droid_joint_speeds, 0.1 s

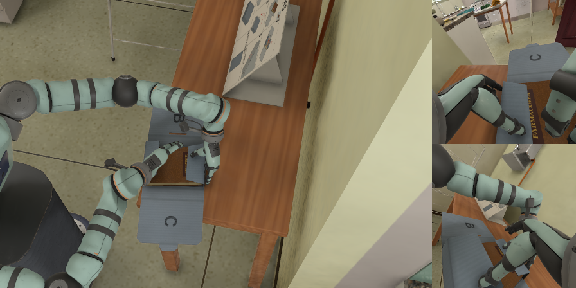R joints 103 21 -75 87 54 -39 75, 527 238 879, 6 48 -87, 60 68 42, 81, tips 14 -17 101, 17 92 103, 4 95 102. L joints 73 48 -22 63 123 -116 22, 630 249 831, -41 -12 -90, -67 71 21, 54, tips 13 6 104, 13 -84 105, 5 -36 63. Torso joints 117. Base. Camera 820 -365 2205, -11 45 -89, 97 24 1

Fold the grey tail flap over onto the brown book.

[0.13, -0.07, -0.23, -0.36, 0.75, 0.30, -0.45, 0.00, 0.000, 0.000, 0.000, 0.000, 0.000, 0.000, 0.000, 0.000, 0.000, 0.00, 0.00, 0.00, 0.01, 0.00, 0.00, 0.00, 0.51, 0.000, 0.000, 0.000, 0.000, 0.000, 0.000, 0.000, 0.000, 0.000, 0.000, 0.000, 0.000, 0.00]
